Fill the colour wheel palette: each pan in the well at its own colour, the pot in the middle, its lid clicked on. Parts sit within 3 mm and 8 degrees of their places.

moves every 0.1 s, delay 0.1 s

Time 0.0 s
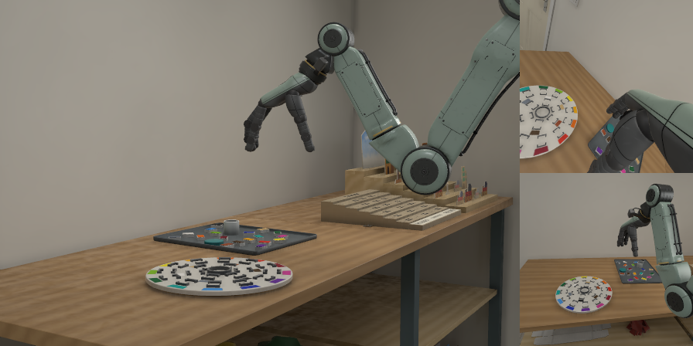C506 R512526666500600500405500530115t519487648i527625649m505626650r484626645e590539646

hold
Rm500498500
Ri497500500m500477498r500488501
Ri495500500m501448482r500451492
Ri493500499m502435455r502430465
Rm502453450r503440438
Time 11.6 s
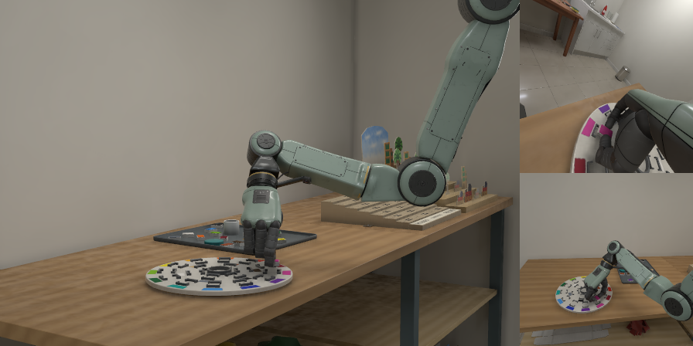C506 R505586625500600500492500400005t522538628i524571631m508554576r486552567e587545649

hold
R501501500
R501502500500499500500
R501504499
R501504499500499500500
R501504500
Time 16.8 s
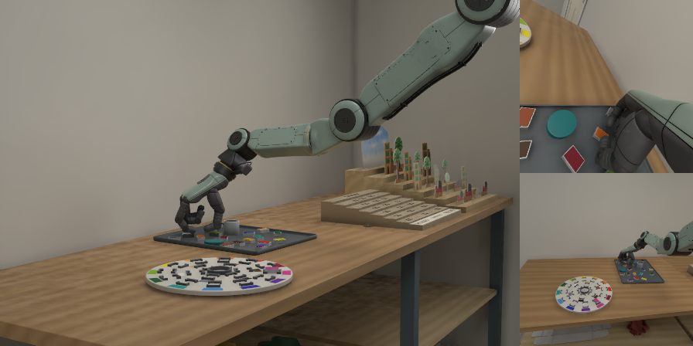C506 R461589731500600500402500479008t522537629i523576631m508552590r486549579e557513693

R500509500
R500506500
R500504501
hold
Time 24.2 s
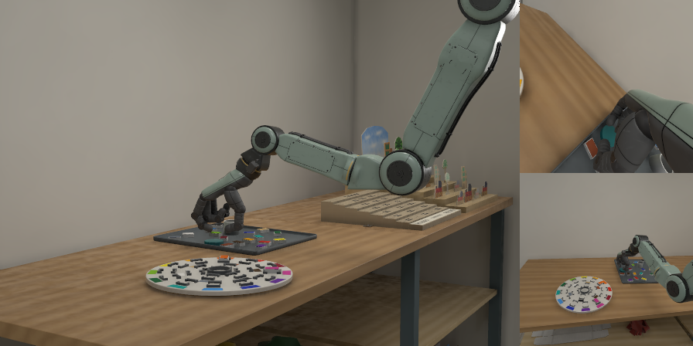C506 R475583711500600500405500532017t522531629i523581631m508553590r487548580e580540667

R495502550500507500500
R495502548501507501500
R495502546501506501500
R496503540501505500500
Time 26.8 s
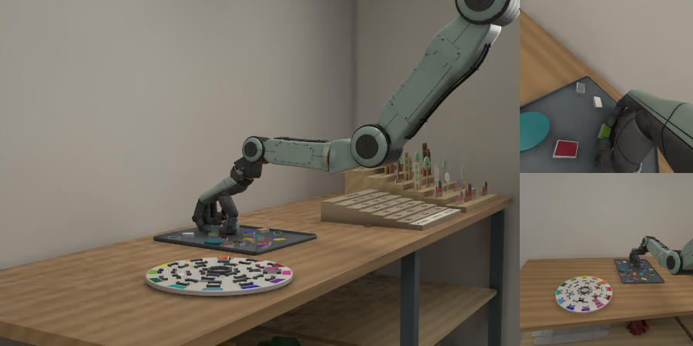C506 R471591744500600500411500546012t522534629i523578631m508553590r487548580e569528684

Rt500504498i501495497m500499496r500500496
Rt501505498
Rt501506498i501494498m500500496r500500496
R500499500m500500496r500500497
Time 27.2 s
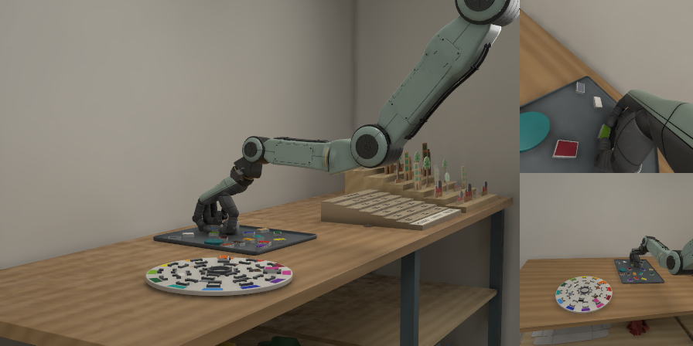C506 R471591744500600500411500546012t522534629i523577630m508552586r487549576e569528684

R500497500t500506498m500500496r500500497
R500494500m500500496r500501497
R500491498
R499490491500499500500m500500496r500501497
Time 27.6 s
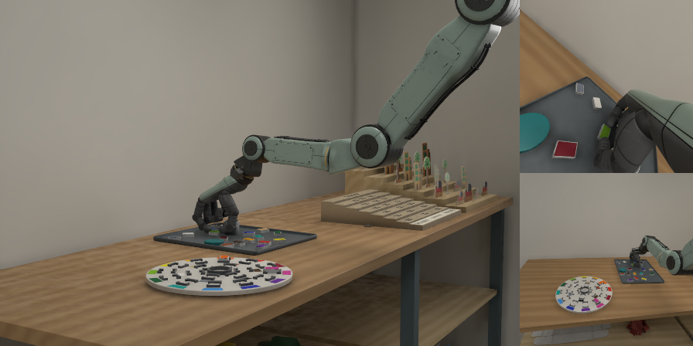C506 R471590744500600500411500546012t523534629i523577630m508552581r487549573e569528684

R497491481500498500500
R495492469500496500500m500501497r500501497
R493494460500495500500
R492495454500495500500
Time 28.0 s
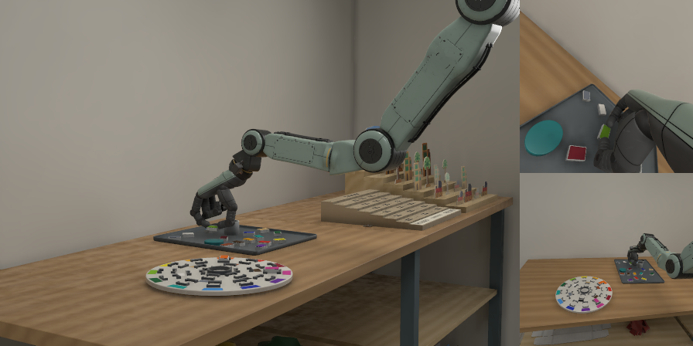C506 R469586734500600500409500542012t523534629i523577630m508553577r486550569e571532677

R492497450499495500500m500501499r500501499
R492498449499495500500
R492498449500494500500
R491498449500494500500
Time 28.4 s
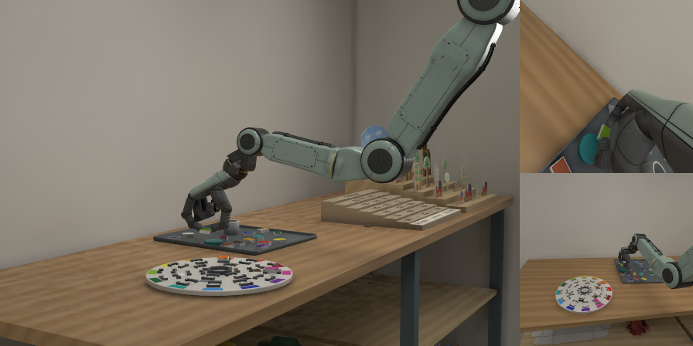C506 R466584712500600501406500535013t523534629i523577630m508554576r486551568e573537667

R491498448499494500500
R492499448499494500500
R491500449499494500500
R491500449499495499500
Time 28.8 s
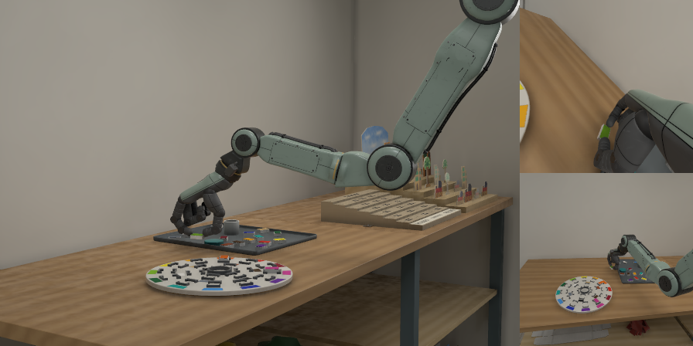C506 R463583691499600501404499528013t523534629i523577630m508554576r486551568e574538661

R492500449500495499500
R492500448500494500500
R492500448499494501500
R491500448499494500500
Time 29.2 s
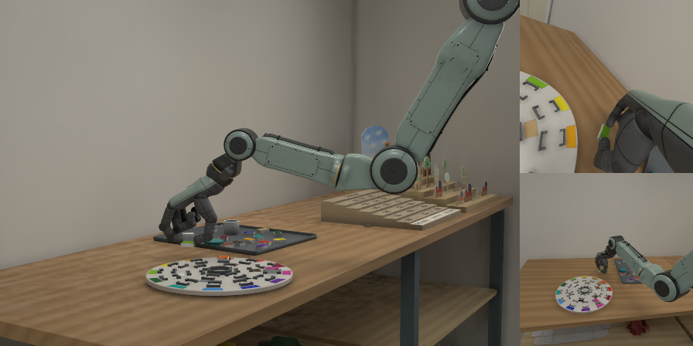C506 R459584668500600501402500519013t523534629i523577630m508554576r486551568e574539653

R491501449500494500500
R491502450500495500500
R493503452499495500500
R494502459499495500500
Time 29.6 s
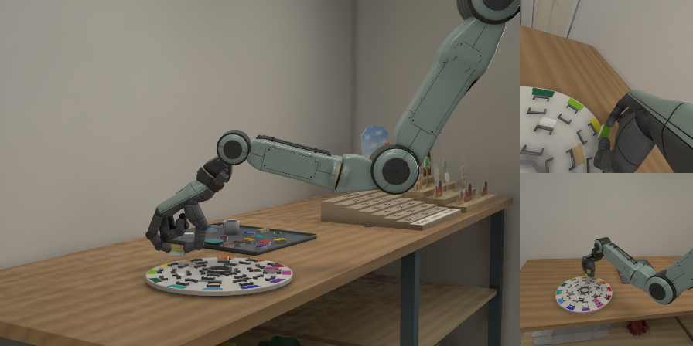C506 R455584643500600501401500510013t523534629i523577630m508554576r486551568e571538644

R495502466499496500500
R496502475
R497503484500498501500
R498502493
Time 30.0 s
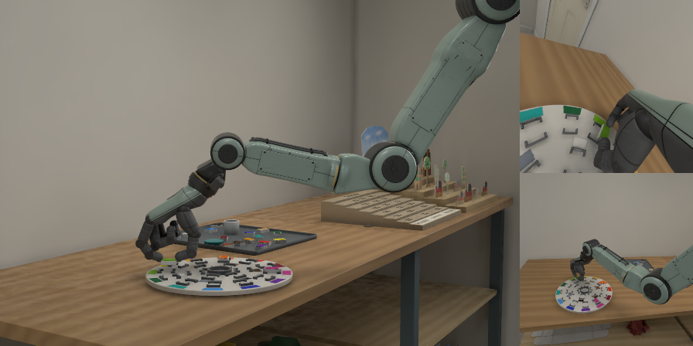C506 R453585629500600500400500505013t523534629i523577630m508554576r486551568e569536640

R500501498
R500500500499500500500
hold
hold
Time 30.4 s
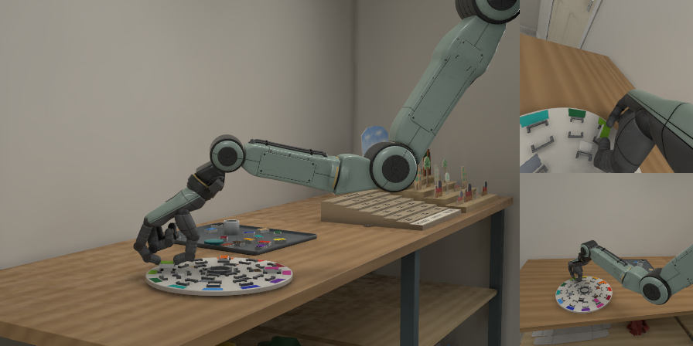C506 R453586628500600500400500504013t523534629i523577630m508554576r486551568e569536640

R500501500
R501503500500501500500
R501504500
R500504500
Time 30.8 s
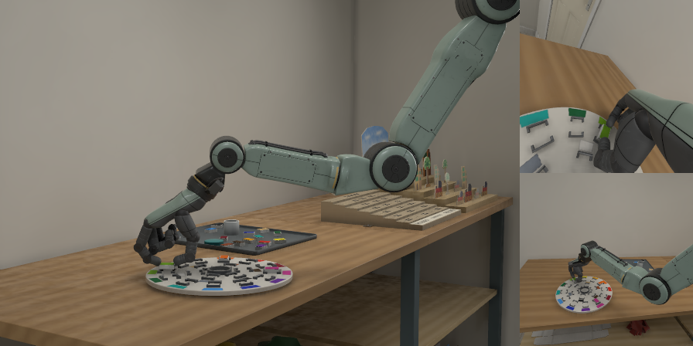C506 R453587628500600500400500505013t523534629i523577630m508554576r486551568e569536640

R500504501
R500504501
hold
hold
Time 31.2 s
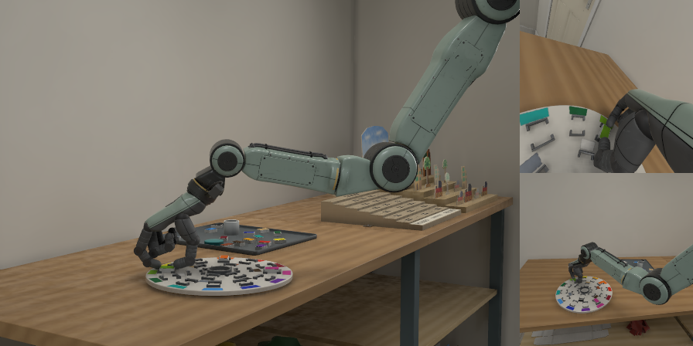C506 R453589628500600500400500505013t523534629i523577630m508554576r486551568e569537640

hold
Rt500503498i501497499
Rt500500499i500499500
Rt500499500i500501500
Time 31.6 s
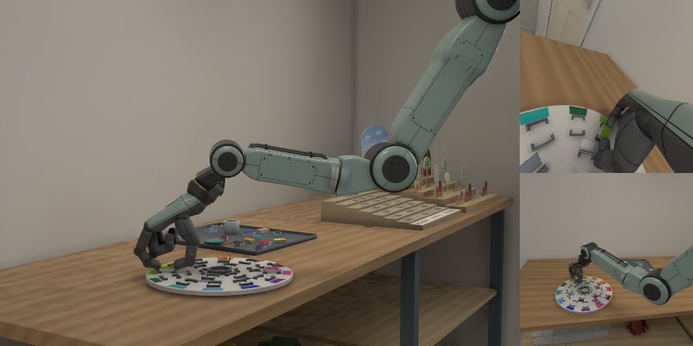C506 R453588628500600500400500505013t523534629i524577631m508554576r486551568e569537640

hold
Rt500498501i500502500
Rt500498500i499503500m500499505r500498504
Rm500500507r500497507
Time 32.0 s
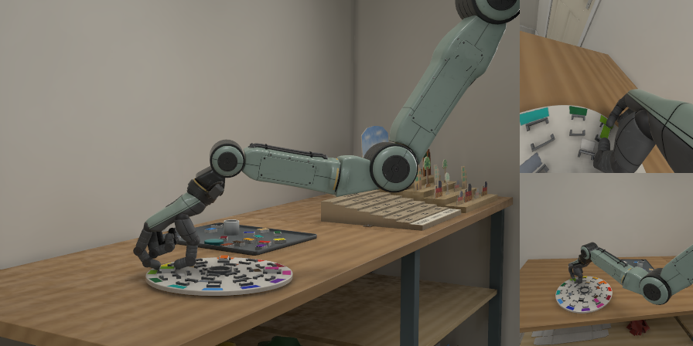C506 R453588628500600500400500505015t522532629i523579631m508554576r486551568e569537640

Rm500500507r500497508
R500499500i500501500m500500507r500499507
R500498500m500499506r500500505
R500495500m500499505
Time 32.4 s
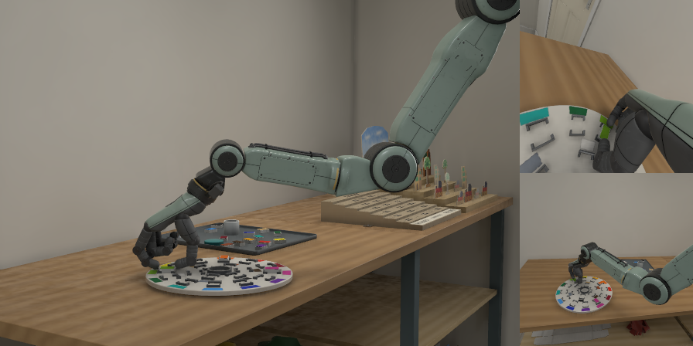C506 R453588628500600500400500505017t522531629i523581631m508553585r487548577e569537640

R500491500r500500502
R503490504
R507490512
R512493523
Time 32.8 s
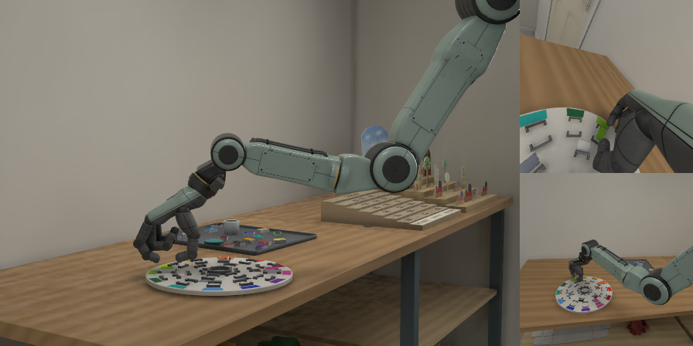C506 R454584630500600500400500505017t522531629i523581631m508552589r487548580e570537641

R516495533500500500500
R520497540
R523498544
R524499546
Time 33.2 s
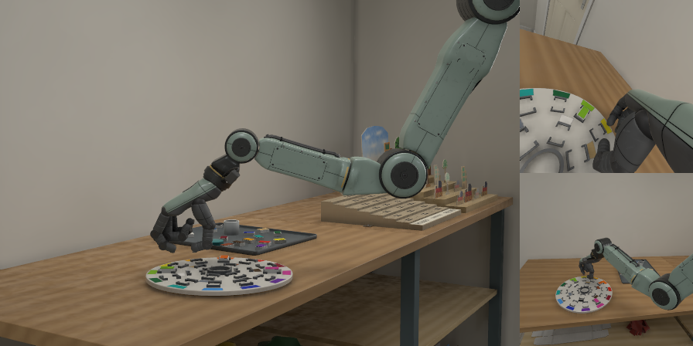C506 R463582647499600500400499505017t522531629i523581631m508552589r487548580e578541647

R524499547
R524500547
R524501546500499499500
R524501546
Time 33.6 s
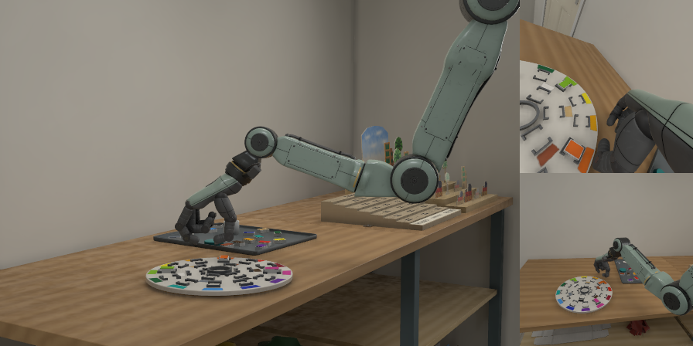C506 R472582666499600500400499505017t522531629i523581631m508552589r487548580e584544652

R524501547
R524502547
R524502547501500500500
R524502547
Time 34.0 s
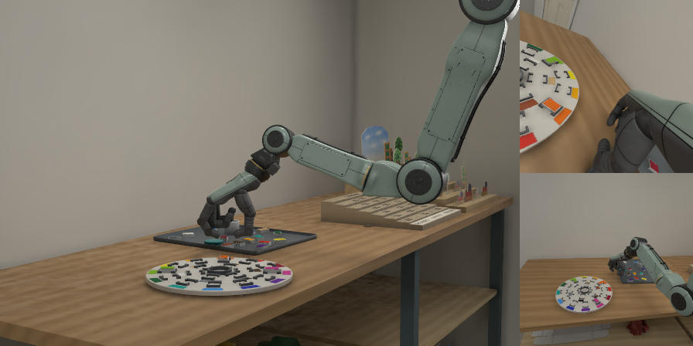C506 R484583689499600500400499504017t522531629i523581631m508552589r487548580e591546659

R524502547
R524502547
R524502547500499499500
R524503546
